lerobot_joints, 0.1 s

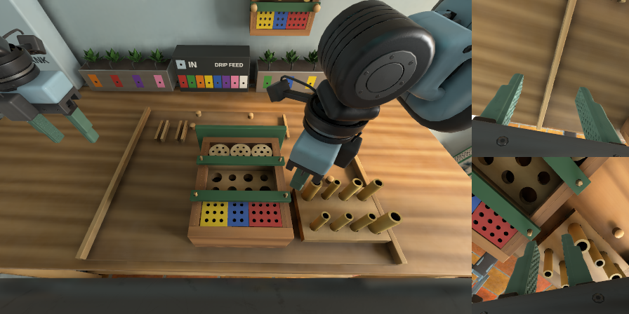R joints 132 36 -88 126 104 -91 34, 375 -117 145, 0 1 -100, 83 -55 0, 27. L joints 145 63 -104 113 104 -93 49, 455 319 165, 1 -1 -100, -1 -100 1, 61. Torso joints 382. Base. Head 0 53. Camera 197 0 436, 60 0 -80, 0 -100 0
{"right_j1.pos": 131.9, "right_j2.pos": 36.4, "right_j3.pos": -88.2, "right_j4.pos": 126.2, "right_j5.pos": 104.1, "right_j6.pos": -91.0, "right_j7.pos": 33.7, "right_grip.pos": 24, "left_j1.pos": 144.8, "left_j2.pos": 62.6, "left_j3.pos": -104.0, "left_j4.pos": 113.0, "left_j5.pos": 104.4, "left_j6.pos": -93.3, "left_j7.pos": 48.8, "left_grip.pos": 55, "t1.pos": 382.3, "forward.pos": 0.0, "left.pos": 0.0, "turn_left.pos": 0.0, "pan.pos": 0.0, "tilt.pos": 53.0}

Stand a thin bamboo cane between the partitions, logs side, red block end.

{"right_j1.pos": 131.8, "right_j2.pos": 45.3, "right_j3.pos": -89.3, "right_j4.pos": 128.4, "right_j5.pos": 103.3, "right_j6.pos": -92.2, "right_j7.pos": 42.3, "right_grip.pos": 24, "left_j1.pos": 144.7, "left_j2.pos": 62.6, "left_j3.pos": -104.1, "left_j4.pos": 113.0, "left_j5.pos": 104.4, "left_j6.pos": -93.3, "left_j7.pos": 48.8, "left_grip.pos": 55, "t1.pos": 382.3, "forward.pos": -0.2, "left.pos": 0.0, "turn_left.pos": 0.0, "pan.pos": -0.1, "tilt.pos": 52.9}
